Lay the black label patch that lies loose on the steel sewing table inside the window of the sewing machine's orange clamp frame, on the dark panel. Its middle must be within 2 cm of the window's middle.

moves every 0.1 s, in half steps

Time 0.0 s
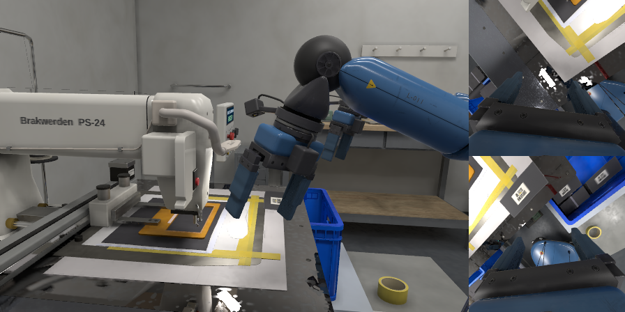C511 R575549485476597504560511579094e659511449 L515548373467594507580524555094e610516368

hold
R500504500 L500504500
R500516500e500518500 L500518500e500518500
R500534500e500536500 L500534500e500536500
R500546500e500544500 L500544500e500542500
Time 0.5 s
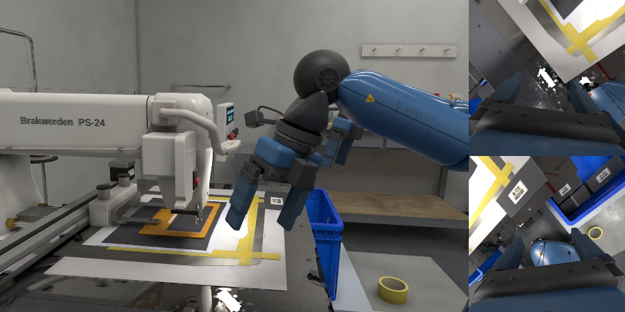C511 R575554485476597504560511579094e659515449 L515554373467594507580524555094e610520368

R500552500e501542499 L500550500e503540500
R500546500e501540499 L500548500e503540500
R500538500e500540500 L500538500e500540500
R500536500e500540500 L500536500e500540500
R500534500e500540500 L500534500e500540500
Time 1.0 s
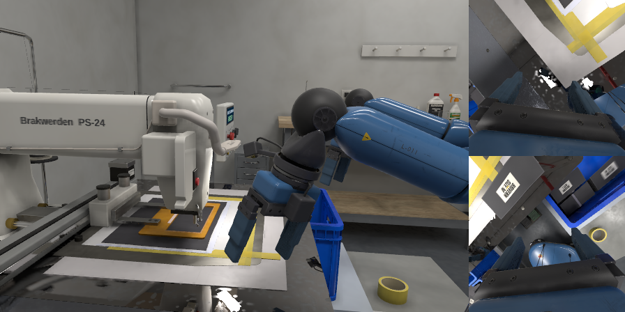C511 R575566485476597504560511579094e659527448 L514565373467594507580524555094e611531368

R500524500e499536501 L500524500e497538500
hold
hold
hold
hold
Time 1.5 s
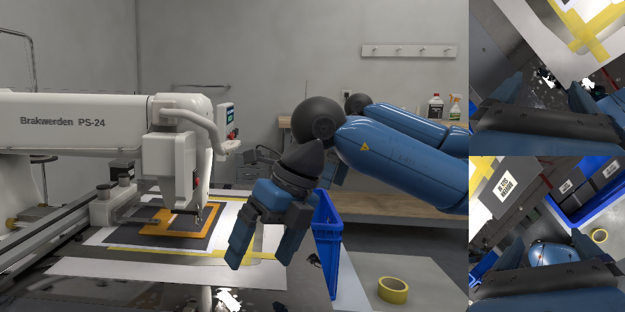C511 R575569485476597504560511579094e659531449 L514568373467594507580524555094e610536368

hold
R509492497 L506498524499504499500
R520484495 L513494549494508497462
R527478494 L517490571492512497500
R533474491 L520490588492514497500
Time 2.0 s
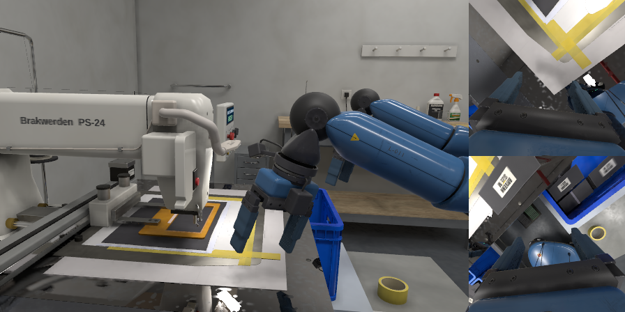C511 R578566484476597504560511579094e661532448 L517567382469595505583524550094e610536367

R533474491 L522490594492514497500
R531474493 L522490597493514498500
R527478494 L522492600492516500500
R521482494 L522494600492516500500
R513492496 L521494598492516500500
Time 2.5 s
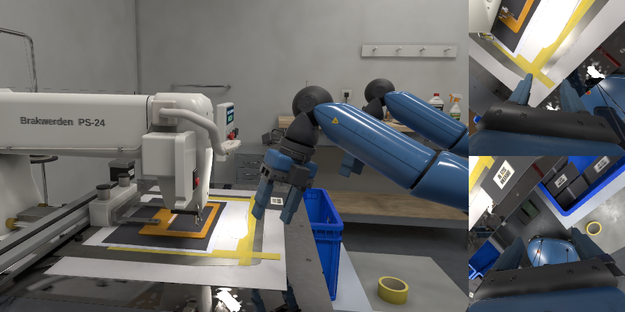C511 R587559481476597504560511579094e666534446 L524565412470595500590528534056e603536367

L519496600490514501500
L521496601491514503500
L519496600492514500500
R500498500 L519498600490514498500
L519500600490514498500
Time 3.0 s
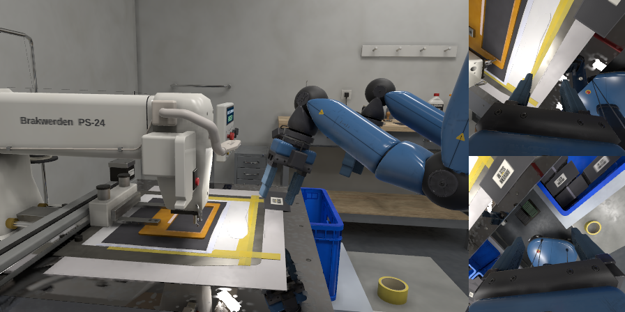C511 R587559481476597504560511579094e666534446 L529564441469595494593532518056e592535381

L519502600490514495500
L519502600489514494500
L516504600489514491500
L516506600489514485500
L518506598488514481500
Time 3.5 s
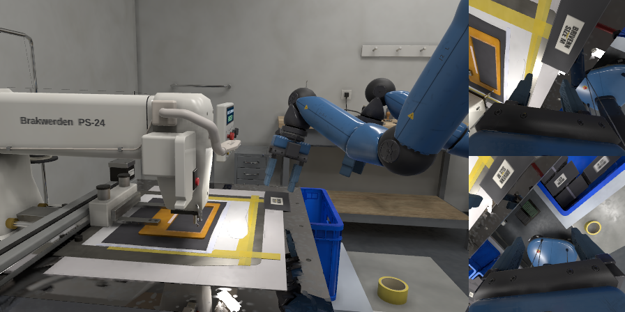C511 R587559481476597504560511579094e666534446 L535565469477596486597524502056e584527404

L517508597488514478500
L514510591489514477500
L511512582492512477500
L508510567494510479500
L505506550495508483500
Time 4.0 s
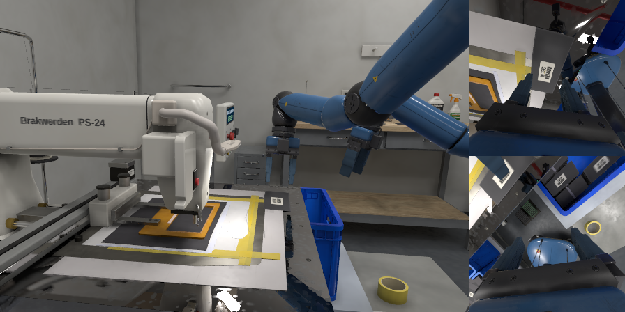C511 R587559482476597504560511579094e666534446 L538568491494597478599503489056e575508429

L502502526
L501500507501502499500
hold
hold
L499504499
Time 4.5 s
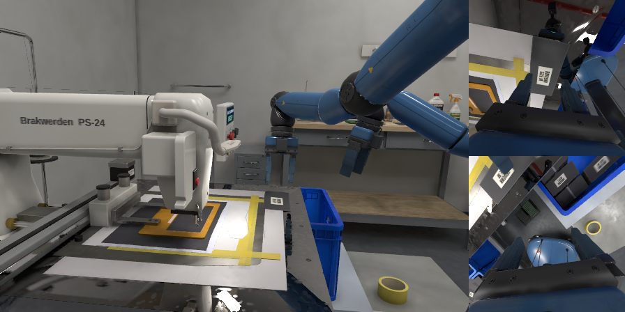C511 R587559481476597504560511579094e666534446 L538569493496597478599501488056e573502433

L496522498501500499500
L494540500
L494546500
L496542498503500500500
L497538497
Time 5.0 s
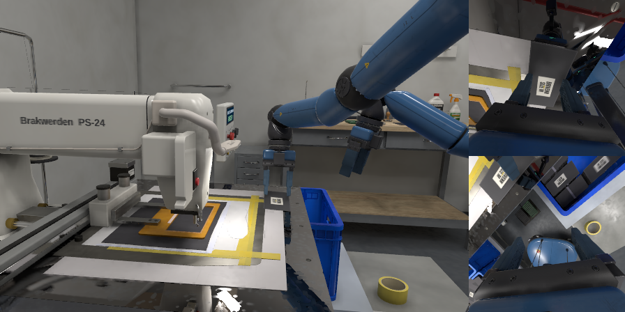C511 R587559482476597504560511579094e666534446 L537580492497598479599501488056e571499435

L497530497
L499524496
hold
L502520496
L502518496
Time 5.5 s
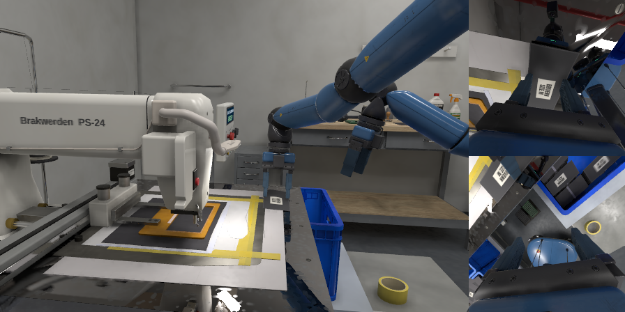C511 R588558481476597504560511579094e666534445 L537580493496598480599502488056e570496437

hold
L503516492499500499490
L509516492499500499490
L514514492497500497490
L517516492497500497490
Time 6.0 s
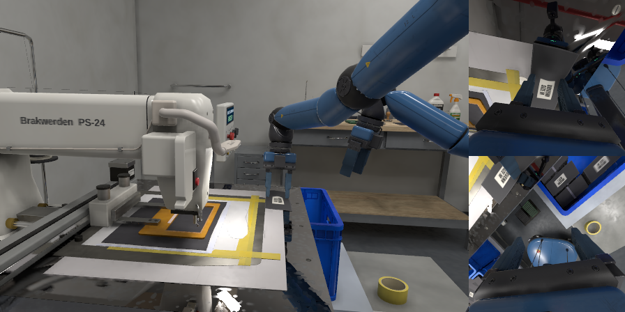C511 R587559481476597504560511579094e666534446 L538580493495598480599502488046e571499435

L519516491497500497490
L523516489497500497490
L520518489497500497490
L513518491497500497490
L509516492496500496490
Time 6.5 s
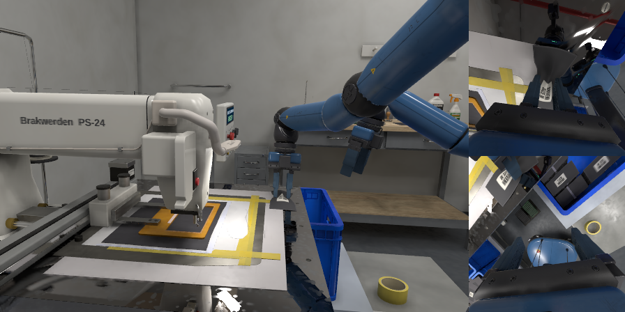C511 R587559481476597504560511579094e666534446 L541580493495598481599503489025e574503433

L506516492496500496490
L506516492496500496490
L506518492497500497491
L506518492497502497492
hold
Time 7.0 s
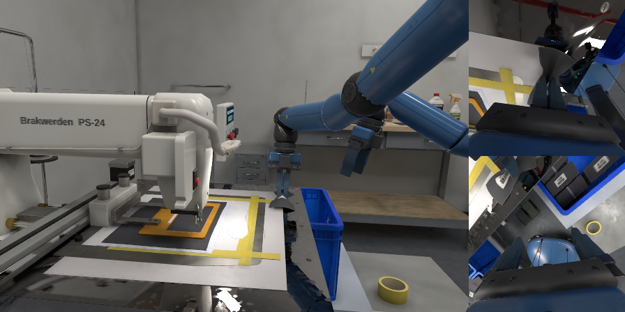C511 R587559481476597504560511579094e666534446 L541580493495598480599503488008e574503433

hold
L499480499497500497500
L495458494
L473444489499500501495
L453444479497500506500
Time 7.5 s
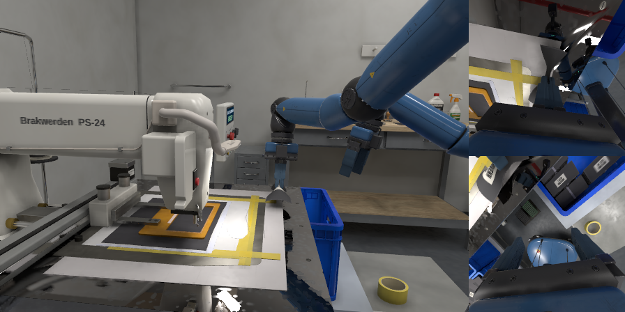C511 R587559482476597504560511579094e666534446 L537571491495598479599503488002e573505431

L434456471498500510500
L422472466498500513500
L418486465498500513500
L413494466498500513500
L415498465498500513500
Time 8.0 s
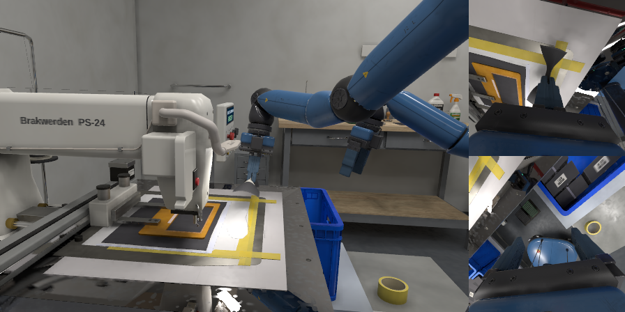C511 R587559481476597504560511579094e666534446 L514566482484596478598514488002e566505427

L418498465500500514500
L425500466498500510500
L433500472498500504500
L446500477
L460500483
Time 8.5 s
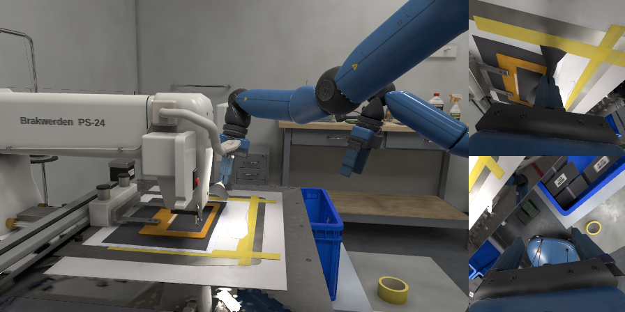C511 R587559481476597504560511579094e666534446 L497566474479595477598518488002e558501425

L479500492
hold
L501500499
hold
hold
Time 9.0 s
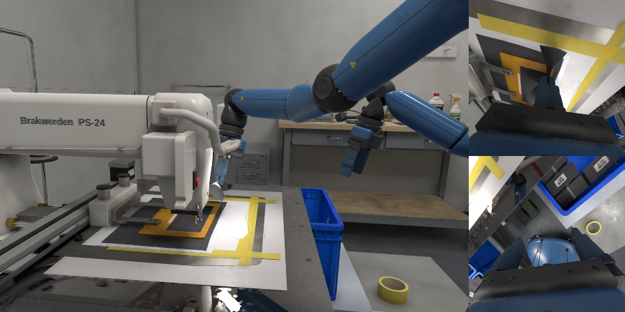C511 R587559481476597504560511579094e666534446 L494566473479595477597519488002e556500425

hold
R500500500
hold
L490500490501500499500
L478500474502498496500
L466502458503498492500
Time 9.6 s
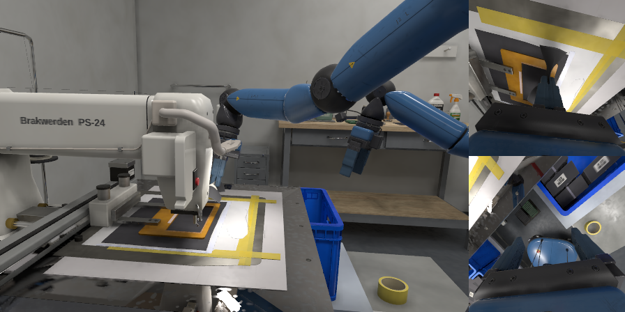C511 R587559482476597504560511579094e666534446 L491566470481596478598516489002e555501423

L457504448503498489500
L457510442503498489500
L464514444502498490500
L475522452500498492500
L483532464
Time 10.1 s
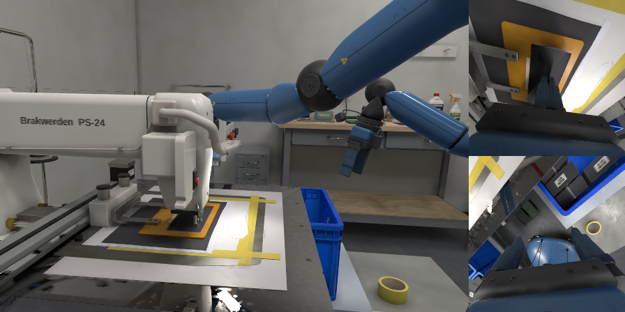C511 R587559481476597504560511579094e666534446 L481571455491597479599507491002e546499417

L491536478501500499500
L495534489
L497526494
L499520496
L500512497
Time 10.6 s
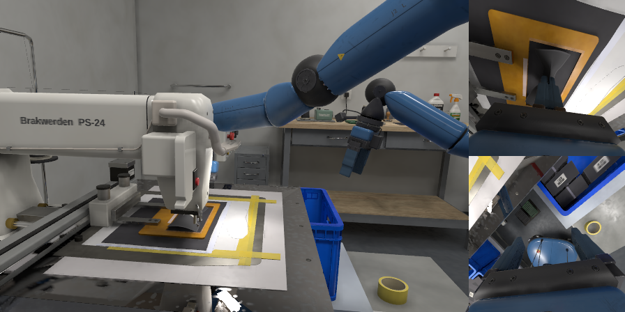C511 R587559481476597504560511579094e666534446 L480578453491598480599507491002e544497416

hold
L500502500
hold
hold
L500498500500500500540
L500500500499500499540
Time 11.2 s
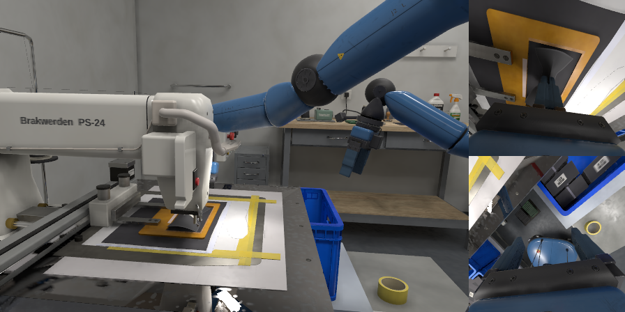C511 R587559481476597504560511579094e666534446 L480579453491598480599507491002e544497416

L500500500499500499540
L500498500500500500540
L501500499500500500532
L501500499
hold
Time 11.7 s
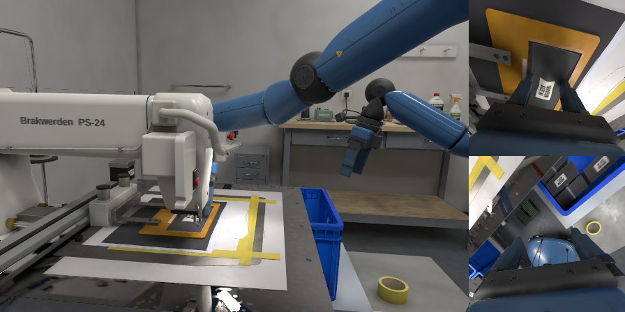C511 R587559481476597504560511579094e666534446 L480579452492597479599506491055e543496417

L501486504
L503468509
L508454526500500503500
L517446547500500506500
L530448565500502511500
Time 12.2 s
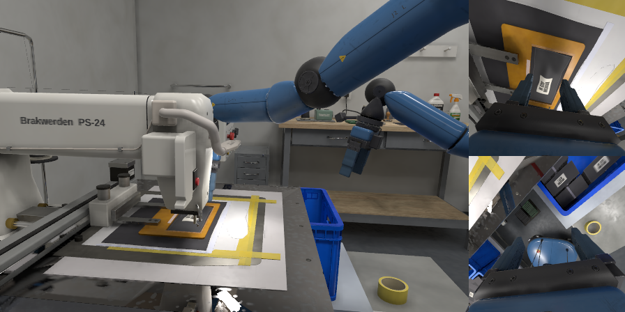C511 R587559481476597504560511579094e666534446 L482570459490597479599508491055e546498418

L541456574497502517500
L549466570497500517500
L550470563498500515500
L545478548497500514500
L537484537498500510500
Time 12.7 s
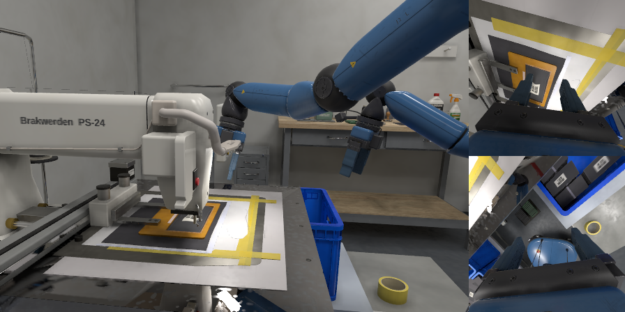C511 R587559482476597504560511579094e666534446 L493561475476595478597522489055e557500426

L523490522500500506500
L508496509
hold
hold
hold
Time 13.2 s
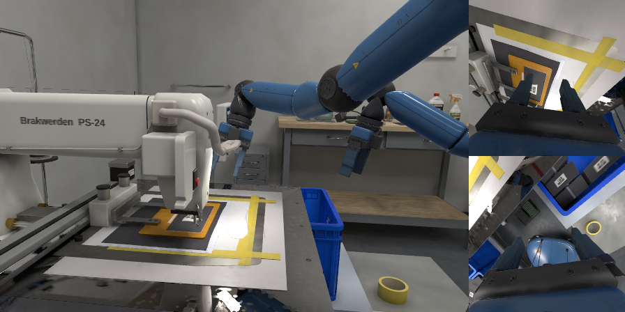C511 R587559481476597504560511579094e666534446 L497559479473593477596526489055e560500428

hold
L501498499
hold
hold
L500500500
hold
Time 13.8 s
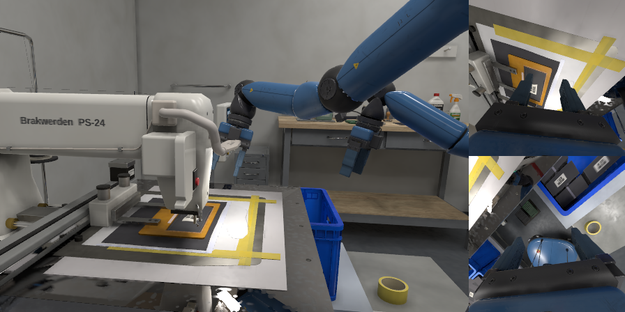C511 R587559481476597504560511579094e666534446 L497559479473593477596525489055e560501427

hold
hold
hold
hold
hold
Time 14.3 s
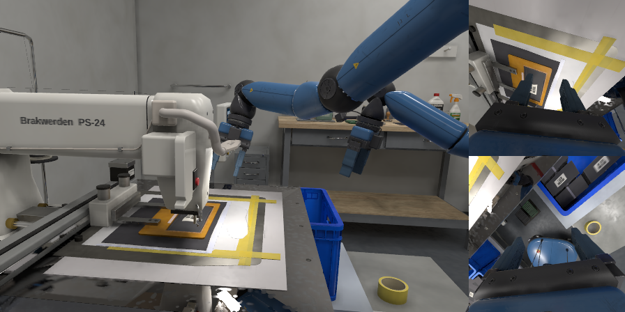C511 R587559481476597504560511579094e666534446 L497559479473593477596526489055e560500427

done
